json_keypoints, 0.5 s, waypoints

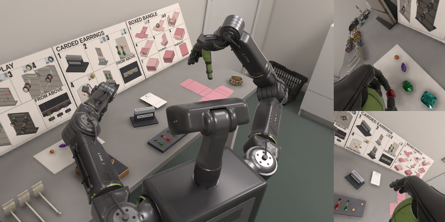R 439 -287 1173, 0 0 -100, 100 0 0, 96, tips 15 -12 123, 21 106 124, 4 106 125, -13 107 122, -28 104 102. L 570 123 875, 0 -1 -100, 26 -97 1, 5, tips 18 -31 107, 18 -60 109, 6 -44 65, -10 -41 58, -21 -41 53. Base. Camera -416 447 1790, 66 -47 -59, -53 -85 8
{"right": {"points": [439.1, -287.5, 1293.0, 380.9, -287.3, 1173.0, 496.9, -287.4, 1172.9], "thumb": [15.0, -12.0, 123.1], "index": [21.1, 105.6, 124.2], "middle": [4.0, 106.2, 125.3], "ring": [-12.5, 106.7, 121.6], "little": [-28.1, 104.3, 102.2]}, "left": {"points": [569.7, 124.4, 995.2, 572.8, 111.0, 875.4, 566.4, 135.4, 875.1], "thumb": [17.9, -31.4, 107.3], "index": [17.9, -59.6, 109.2], "middle": [6.5, -43.6, 65.3], "ring": [-9.8, -41.4, 58.1], "little": [-21.3, -40.7, 53.0]}, "base": [0.0, 0.0, 0.000]}

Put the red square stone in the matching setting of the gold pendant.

{"right": {"points": [439.4, -287.0, 1292.8, 381.2, -287.4, 1172.9, 497.2, -287.5, 1172.7]}, "left": {"points": [564.1, 124.9, 998.1, 566.5, 113.9, 878.3, 562.7, 133.5, 878.0], "thumb": [17.8, -39.5, 103.1], "index": [19.5, -49.7, 104.1], "middle": [6.5, -44.6, 63.3], "ring": [-9.8, -42.4, 56.1], "little": [-21.3, -41.7, 51.0]}, "base": [-0.1, -0.1, 0.000]}
